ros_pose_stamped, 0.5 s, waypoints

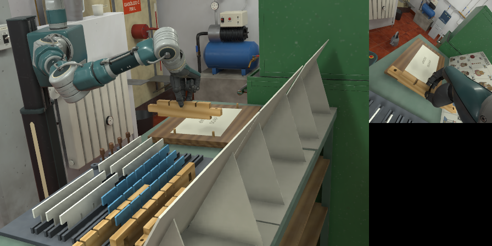R 565 -395 167, -1 0 -100, 34 94 0, 9, tips 15 36 124, 23 60 125, 6 60 125, -10 42 56, -22 42 51. Base. Camera 723 -1660 551, -12 93 -34, 99 10 -7
pose: {position: {x: 0.5652, y: -0.3952, z: 0.1665}, orientation: {x: -0.172, y: -0.985, z: 0.000, w: 0.005}}
gripper: {position: 0.0090}
thumb: {thumb_x: 0.0150, thumb_y: 0.0362, thumb_z: 0.1235}
index: {index_x: 0.0232, index_y: 0.0603, index_z: 0.1250}
middle: {middle_x: 0.0059, middle_y: 0.0602, middle_z: 0.1248}
ring: {ring_x: -0.0104, ring_y: 0.0422, ring_z: 0.0559}
little: {little_x: -0.0219, little_y: 0.0418, little_z: 0.0507}
base: {forward: 0.0000, left: 0.0000, turn_left: 0.000}

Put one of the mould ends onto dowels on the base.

pose: {position: {x: 0.6150, y: -0.2062, z: 0.1692}, orientation: {x: -0.152, y: -0.988, z: -0.003, w: 0.006}}
gripper: {position: 0.0000}
thumb: {thumb_x: 0.0180, thumb_y: 0.0604, thumb_z: 0.1134}
index: {index_x: 0.0212, index_y: 0.0470, index_z: 0.1199}
middle: {middle_x: 0.0053, middle_y: 0.0491, middle_z: 0.1193}
ring: {ring_x: -0.0106, ring_y: 0.0424, ring_z: 0.0557}
little: {little_x: -0.0215, little_y: 0.0417, little_z: 0.0507}
